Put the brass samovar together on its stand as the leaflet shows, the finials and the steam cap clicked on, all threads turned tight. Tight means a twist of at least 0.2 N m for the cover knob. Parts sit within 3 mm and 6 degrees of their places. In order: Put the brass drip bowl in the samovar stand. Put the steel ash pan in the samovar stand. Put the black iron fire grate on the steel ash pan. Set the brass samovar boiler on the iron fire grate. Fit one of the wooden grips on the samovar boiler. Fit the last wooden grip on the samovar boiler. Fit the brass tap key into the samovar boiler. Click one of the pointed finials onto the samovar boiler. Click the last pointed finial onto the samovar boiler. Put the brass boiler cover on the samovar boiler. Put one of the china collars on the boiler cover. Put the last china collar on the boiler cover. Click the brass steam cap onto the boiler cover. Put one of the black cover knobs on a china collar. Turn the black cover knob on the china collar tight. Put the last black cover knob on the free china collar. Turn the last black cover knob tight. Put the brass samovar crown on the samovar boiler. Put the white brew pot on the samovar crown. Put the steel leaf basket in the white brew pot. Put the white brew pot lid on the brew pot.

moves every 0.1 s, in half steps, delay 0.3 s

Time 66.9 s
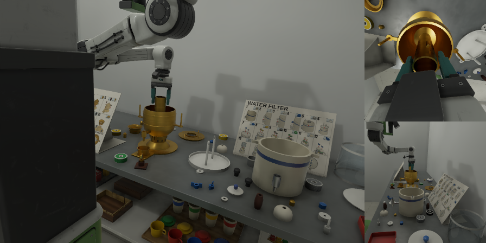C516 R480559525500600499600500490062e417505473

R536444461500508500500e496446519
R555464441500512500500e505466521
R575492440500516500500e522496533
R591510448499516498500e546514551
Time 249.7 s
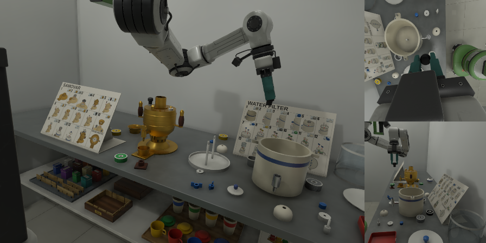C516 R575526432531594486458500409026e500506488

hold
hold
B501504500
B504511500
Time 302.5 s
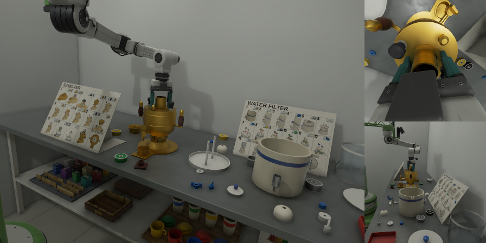C516 R480563525500600500404500473073e418491578

hold
R500500500500500500500
hold
hold
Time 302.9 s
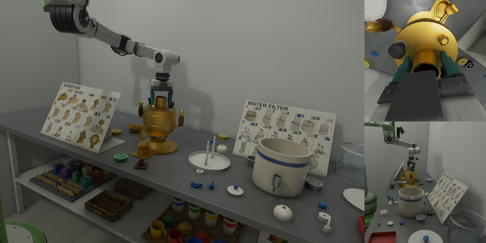C516 R480564525500600500403500475073e418492578

hold
hold
hold
R500486500500500500487
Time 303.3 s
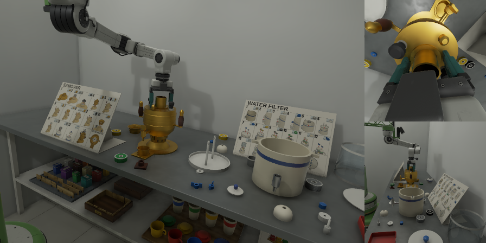C516 R480564525500600500403500475083e418492578

R500470500
R499466498
R499472498
R500482500
Re501490502
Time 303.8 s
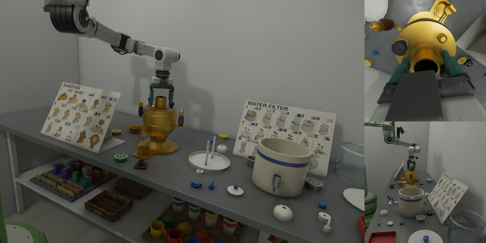C516 R480560525500600500403500475083e418490578

hold
R500500500500500500460
R500500500500500500460
R500500500500500500460
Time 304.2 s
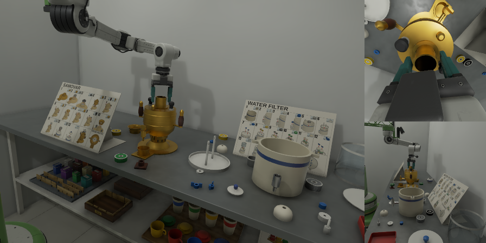C516 R480557525500600500403500475070e418487579

R500500500500500500460
R500498500500500500490
R500494500500500500490
R500490500500500500490
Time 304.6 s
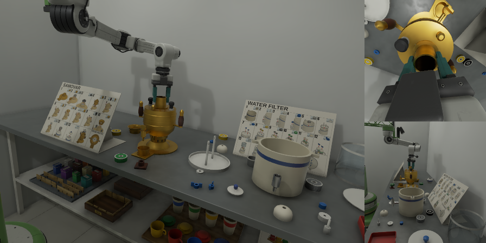C516 R480557525500600500403500475053e418487579

R500486500
R500482500
R499482498498494501500
R499486496498490501500
R499488496
R501488497498498501500
R499494498
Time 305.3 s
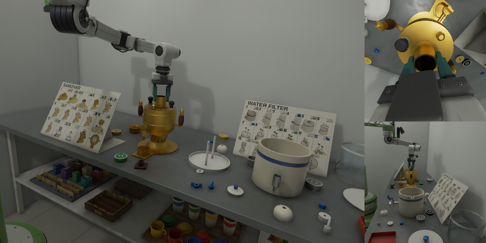C516 R480556525499600500404499472053e418487579

R499498498
R499500498
R500502500498500501511
hold
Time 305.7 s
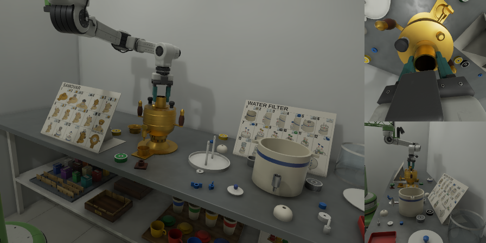C516 R480557525499600499405499470053e418488579

hold
hold
hold
hold
hold
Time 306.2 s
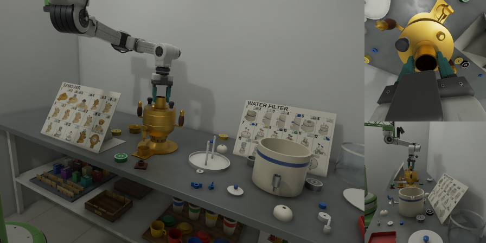C516 R480557525499600499405499470061e418488579

hold
R499478498
R498458501500500500530
R493452507502492499500e488470508
R485460517500482500500e478470510
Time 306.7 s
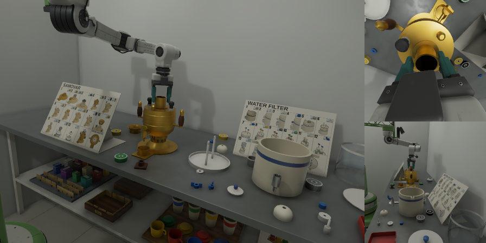C516 R480557525499600499405498470064e418488579

R478470527500472500500e465478512
R472482534500466500500
R470492538500462500500
R468498539500460500500
